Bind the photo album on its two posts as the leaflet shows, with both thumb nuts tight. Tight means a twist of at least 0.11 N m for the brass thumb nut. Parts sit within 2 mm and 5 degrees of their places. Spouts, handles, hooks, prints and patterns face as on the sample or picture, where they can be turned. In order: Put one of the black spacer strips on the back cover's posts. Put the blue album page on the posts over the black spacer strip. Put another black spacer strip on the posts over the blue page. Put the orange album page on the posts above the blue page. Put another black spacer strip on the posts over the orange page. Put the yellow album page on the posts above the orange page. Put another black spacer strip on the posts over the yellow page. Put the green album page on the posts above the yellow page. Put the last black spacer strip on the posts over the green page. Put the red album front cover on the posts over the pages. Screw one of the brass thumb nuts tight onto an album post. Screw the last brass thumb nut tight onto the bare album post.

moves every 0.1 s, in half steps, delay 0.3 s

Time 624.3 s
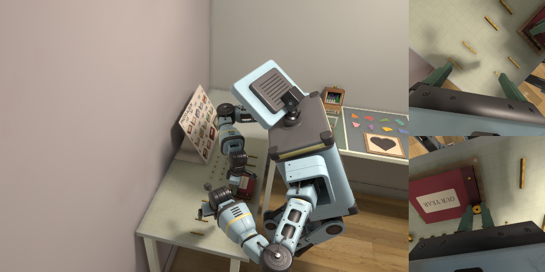C538 R536796514499600499472499404018e527732591 L507779464491594533597500525106e553730380

R501502502499602498500
R501502502500604500500
R501504502500604500500
R501504502500604500500
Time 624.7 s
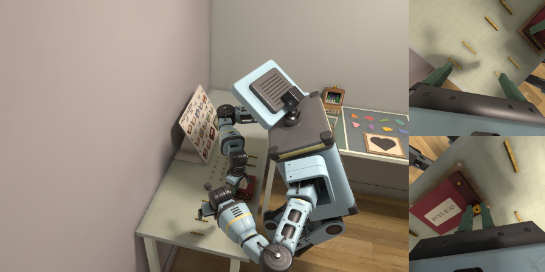C538 R536796514500600499427499432018e528736591 L507779464491594533597500525106e553730380

R501504502500604500500
R501504502499604498500
R501504502499602498500
R501504502502602499500e504518500
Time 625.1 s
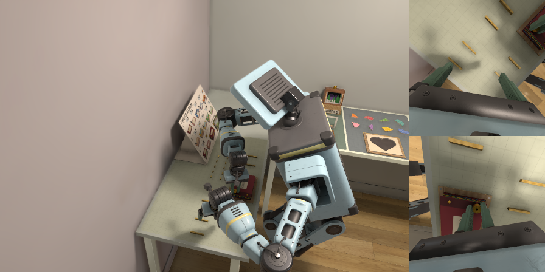C538 R536796514499600500400499504018e529741591 L507779464491594533597500525106e553730380

R501504502502604499500
R501504502500604500500
R501504502500604500500
R501504502499604498500
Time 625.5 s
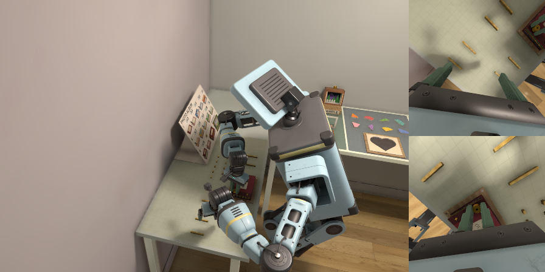C538 R536796514499600500431500572018e530745591 L507779464491594533597500525106e553730380

R501504502499604498500e504512500
R501504502499604498500e500498500
R501504502502602499500
R501504502502604499500
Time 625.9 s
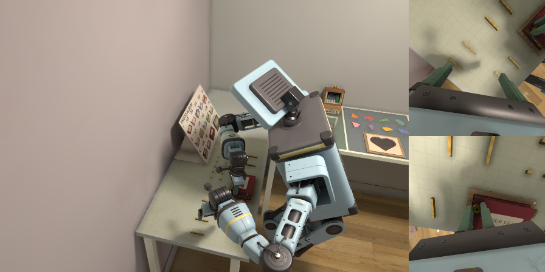C538 R536796514499600499502501600018e532750591 L507779464491594533597500525106e553730380

R501504502500604500500
R501504502499596498500
R501504502499560498500
R501504502500522500500
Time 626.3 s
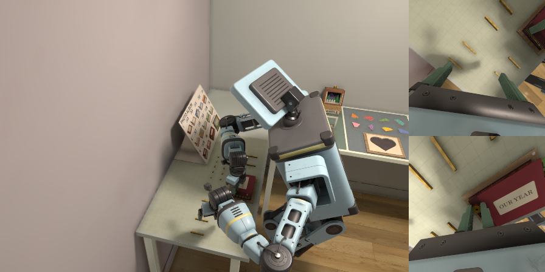C538 R536796514499600500572501569018e533753591 L507779464491594533597500525106e553730380

hold
hold
hold
hold
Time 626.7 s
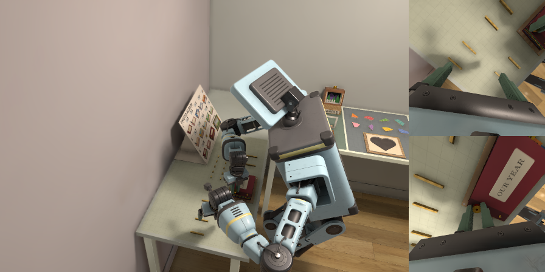C538 R536796514500600499592501539018e534756590 L507779464491594533597500525106e553730380

hold
R501502502502484499510
R501500502502464499509
R500498500500432500500
R500498500498406501500
R499498498500394500500e486464504
R500500500500392500500
